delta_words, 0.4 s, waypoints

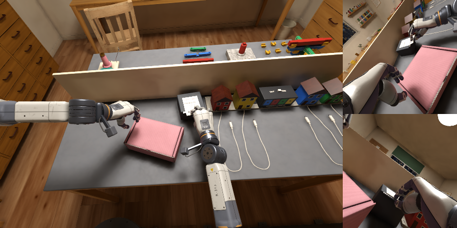R 73 610 405, -12 64 76, -10 -77 63, 0, tips 15 39 124, 24 54 126, 6 54 126, -10 40 65, -21 39 59. L -198 562 337, 1 100 4, -68 3 -73, 30, tips 15 -24 124, 24 -70 125, 6 -69 125, -10 -40 66, -22 -39 60. Base. Camera 696, -5 83 55, 100 5 0

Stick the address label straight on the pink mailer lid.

R up 13 away 2 tipaway 0t502516494i498490496m499491495r500500496l501501496 L right 0 open 1t500500500i500500500m500500500r500500500l500500500
